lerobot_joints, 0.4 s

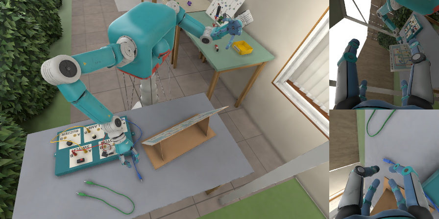R joints 40 117 -100 122 -16 -27 1, 284 -637 86, 59 -31 -74, -12 88 -47, 33, tips 0 -23 123, 23 0 123, 0 23 123, -23 0 123. L joints 55 25 -2 88 118 -88 22, 455 89 431, -28 -96 -7, -86 28 -42, 126, tips 0 73 123, 73 0 123, 0 -73 123, -73 0 123. Torso joints 439. Base. Camera 525 -816 880, -25 54 -80, 90 45 3
{"right_j1.pos": 39.9, "right_j2.pos": 117.4, "right_j3.pos": -99.5, "right_j4.pos": 121.6, "right_j5.pos": -16.0, "right_j6.pos": -27.2, "right_j7.pos": 1.5, "right_grip.pos": 26, "right_thumb_x.pos": 0.0, "right_thumb_y.pos": -23.1, "right_thumb_z.pos": 123.2, "right_index_x.pos": 23.3, "right_index_y.pos": 0.0, "right_index_z.pos": 123.2, "right_middle_x.pos": 0.0, "right_middle_y.pos": 23.1, "right_middle_z.pos": 122.7, "right_ring_x.pos": -23.3, "right_ring_y.pos": 0.0, "right_ring_z.pos": 122.9, "left_j1.pos": 55.1, "left_j2.pos": 24.5, "left_j3.pos": -2.4, "left_j4.pos": 87.6, "left_j5.pos": 117.7, "left_j6.pos": -88.0, "left_j7.pos": 22.3, "left_grip.pos": 100, "left_thumb_x.pos": 0.0, "left_thumb_y.pos": 72.7, "left_thumb_z.pos": 123.1, "left_index_x.pos": 72.8, "left_index_y.pos": 0.0, "left_index_z.pos": 123.1, "left_middle_x.pos": 0.0, "left_middle_y.pos": -72.8, "left_middle_z.pos": 123.1, "left_ring_x.pos": -72.8, "left_ring_y.pos": 0.0, "left_ring_z.pos": 123.1, "t1.pos": 438.8, "forward.pos": 0.0, "left.pos": 0.0, "turn_left.pos": 0.0}

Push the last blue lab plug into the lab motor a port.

{"right_j1.pos": 39.6, "right_j2.pos": 114.0, "right_j3.pos": -99.4, "right_j4.pos": 119.3, "right_j5.pos": -15.8, "right_j6.pos": -28.5, "right_j7.pos": 1.9, "right_grip.pos": 26, "right_thumb_x.pos": 0.0, "right_thumb_y.pos": -23.0, "right_thumb_z.pos": 123.1, "right_index_x.pos": 22.7, "right_index_y.pos": 0.0, "right_index_z.pos": 122.8, "right_middle_x.pos": 0.0, "right_middle_y.pos": 23.3, "right_middle_z.pos": 122.9, "right_ring_x.pos": -23.4, "right_ring_y.pos": 0.0, "right_ring_z.pos": 122.9, "left_j1.pos": 55.1, "left_j2.pos": 24.5, "left_j3.pos": -2.5, "left_j4.pos": 87.6, "left_j5.pos": 117.6, "left_j6.pos": -88.0, "left_j7.pos": 22.2, "left_grip.pos": 100, "left_thumb_x.pos": 0.0, "left_thumb_y.pos": 72.7, "left_thumb_z.pos": 123.1, "left_index_x.pos": 72.8, "left_index_y.pos": 0.0, "left_index_z.pos": 123.1, "left_middle_x.pos": 0.0, "left_middle_y.pos": -72.8, "left_middle_z.pos": 123.1, "left_ring_x.pos": -72.8, "left_ring_y.pos": 0.0, "left_ring_z.pos": 123.1, "t1.pos": 438.9, "forward.pos": 0.0, "left.pos": 0.0, "turn_left.pos": 0.0}
